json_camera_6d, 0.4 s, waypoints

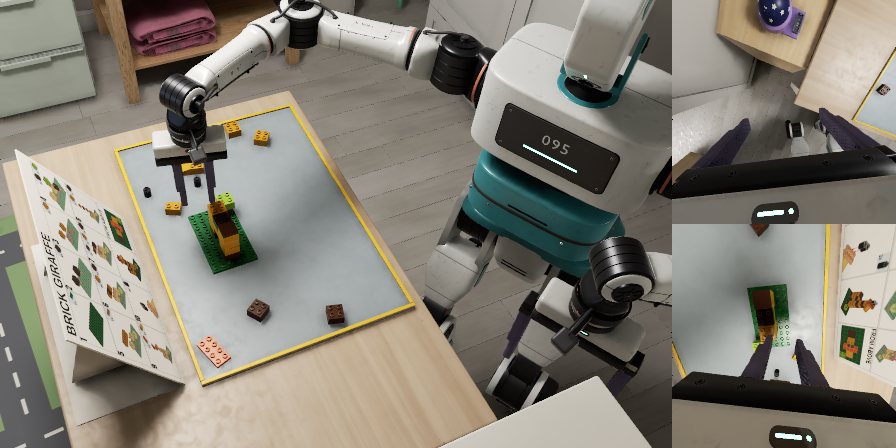R -274 -55 1411, -5 63 78, -98 13 -17, 42. L 313 216 1024, -6 63 77, -81 -48 33, 128. Base. Camera 1193, 6 -63 -77
{"right": {"position": [-0.274, -0.055, 1.411], "rotation": [0.211, 0.766, -0.607, -0.976, 0.132, -0.173], "gripper": 0.042}, "left": {"position": [0.313, 0.216, 1.024], "rotation": [-0.583, 0.605, -0.542, -0.810, -0.484, 0.332], "gripper": 0.128}, "base": [0.000, 0.000, 0.000]}

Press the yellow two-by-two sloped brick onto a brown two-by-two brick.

{"right": {"position": [-0.337, -0.075, 1.471], "rotation": [-0.023, 0.775, -0.631, -0.998, -0.055, -0.031], "gripper": 0.042}, "left": {"position": [0.314, 0.216, 1.025], "rotation": [-0.583, 0.605, -0.542, -0.810, -0.483, 0.332], "gripper": 0.128}, "base": [0.000, 0.000, 0.000]}
